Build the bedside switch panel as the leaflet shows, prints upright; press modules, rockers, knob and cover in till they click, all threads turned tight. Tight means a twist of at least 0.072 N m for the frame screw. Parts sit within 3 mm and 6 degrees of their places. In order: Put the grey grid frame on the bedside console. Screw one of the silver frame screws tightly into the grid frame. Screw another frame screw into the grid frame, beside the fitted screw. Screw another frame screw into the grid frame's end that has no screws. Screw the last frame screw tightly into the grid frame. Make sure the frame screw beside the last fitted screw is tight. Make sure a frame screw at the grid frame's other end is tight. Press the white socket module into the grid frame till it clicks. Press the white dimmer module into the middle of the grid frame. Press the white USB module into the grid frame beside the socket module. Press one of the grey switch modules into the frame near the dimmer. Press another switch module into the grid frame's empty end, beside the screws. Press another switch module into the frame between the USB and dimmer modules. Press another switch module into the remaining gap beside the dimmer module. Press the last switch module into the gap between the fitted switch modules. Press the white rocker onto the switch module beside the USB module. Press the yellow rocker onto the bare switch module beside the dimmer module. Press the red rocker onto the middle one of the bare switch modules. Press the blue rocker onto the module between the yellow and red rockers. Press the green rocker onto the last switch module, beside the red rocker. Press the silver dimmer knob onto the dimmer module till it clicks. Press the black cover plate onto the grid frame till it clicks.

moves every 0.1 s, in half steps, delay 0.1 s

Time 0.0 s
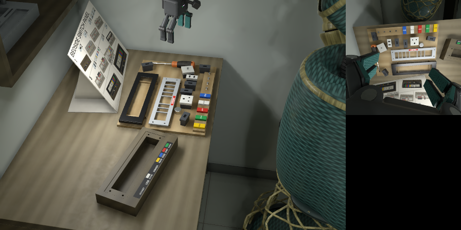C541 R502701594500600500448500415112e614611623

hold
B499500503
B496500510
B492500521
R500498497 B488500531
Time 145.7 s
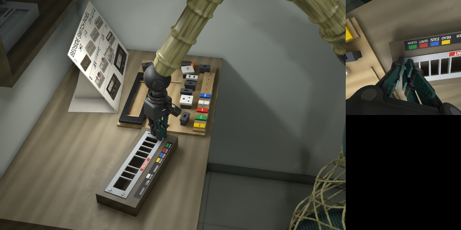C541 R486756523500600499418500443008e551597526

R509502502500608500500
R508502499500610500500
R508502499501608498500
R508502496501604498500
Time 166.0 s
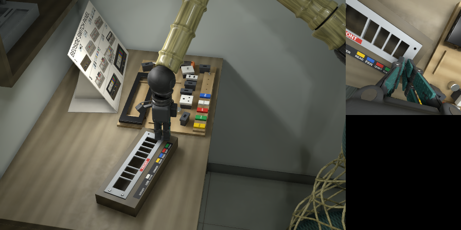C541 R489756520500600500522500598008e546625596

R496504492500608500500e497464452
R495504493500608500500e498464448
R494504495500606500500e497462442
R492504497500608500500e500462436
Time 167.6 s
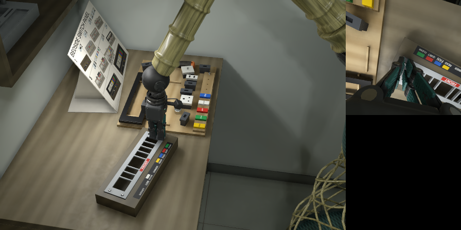C541 R485756521500600499465499406008e548598542

R506502505503608500500e509496428
R506502505503606500500e510498429
R508502503501606498500e508502425
R507502501500608500500e509504421
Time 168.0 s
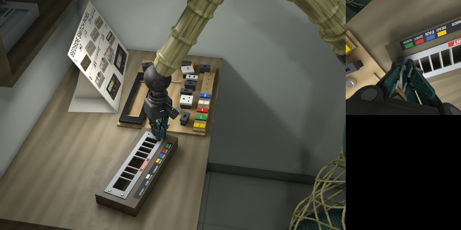C541 R486756523500600499404500471008e551597523

R508502499500606500500
R507502498501608498500
R508502496501606498500
R507502495501594498500
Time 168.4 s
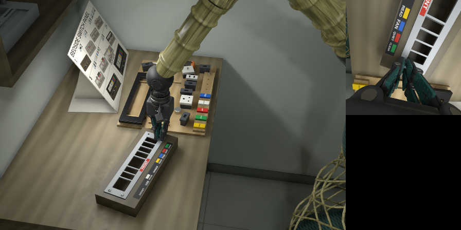C541 R488756523500600499409500542008e553598511

R504502495500572500500
R502500497500546500500
R501500498500520500500
hold
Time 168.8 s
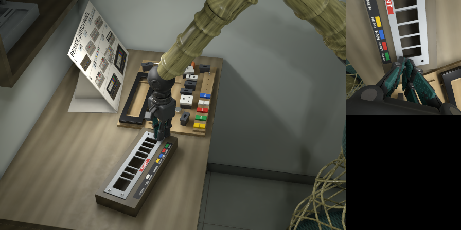C541 R488756522500600500438500579008e555600498

hold
R500500500500500500510
R500500500500500500508
hold
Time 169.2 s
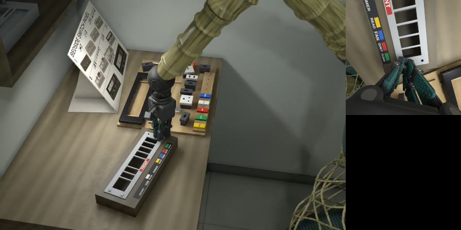C541 R488756522500600500439500579016e555601497

R500502500
R499498502500474500500
R496494502500432500500
R493492502500402500500e493478573
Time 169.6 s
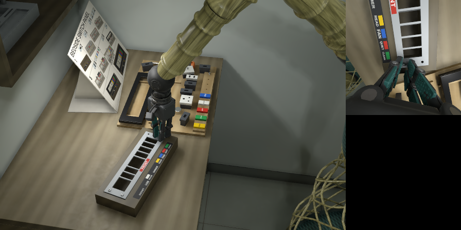C541 R488756522500600500422500562016e554599502

R493492502500392500500e491480579
R492494501502392501500e489486578
R491498498502392501500
R492500497500394500500
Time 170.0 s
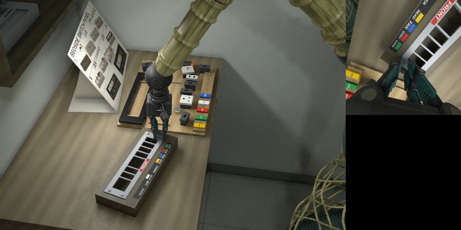C541 R486754522500600500400500495016e553596515

R494500498500394500500
R495500496500392500500
R495498493500394500500
R496498492500394500500e490508574
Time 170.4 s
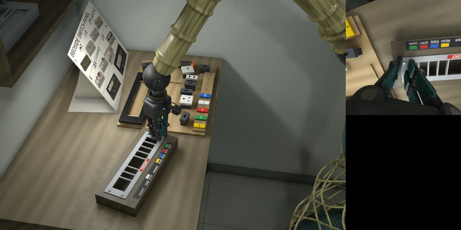C541 R485755522500600500444500417016e550596534

R496500492500392500500e491512577
R499500492500396500500e491514572
R502500491500394500500
R503500492500394500500
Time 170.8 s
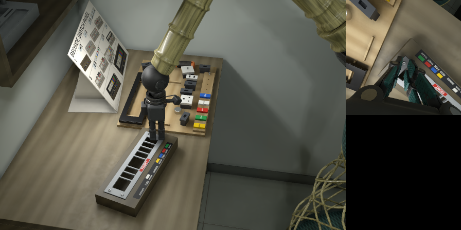C541 R484755520501600500523500403016e548599551

R503500492500394500500
R506500492500394500500
R508500493499394502500e493530576
R508500496499394502500e495534578
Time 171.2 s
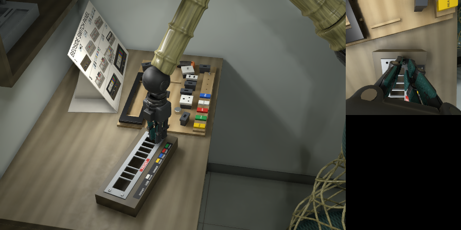C541 R485755518500600500587500451016e547605566

R508500499500394500500e496536573
R508500499500392500500
R508500499500392500500
R509500502500394500500e498542564
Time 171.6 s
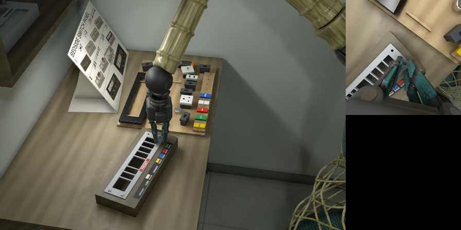C541 R487755518500600500595500530016e546613581

R508500503500394500500e499544563
R506502505500392500500e499542556
R506506505500394500500e499542550
R506506505500406500500e498538542
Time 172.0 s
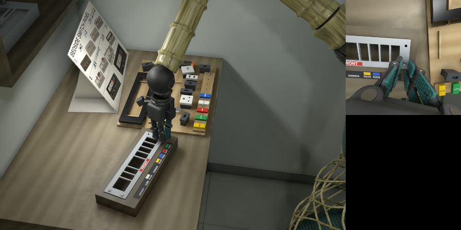C541 R488755519500600500552500585016e546620591

R503504505500426500500e499528530
R500502503500454500500
R500502500500480500500
hold
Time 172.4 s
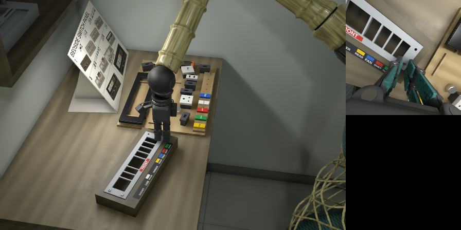C541 R489756520500600500507500600016e546626598

hold
R501500498500502500484
hold
hold
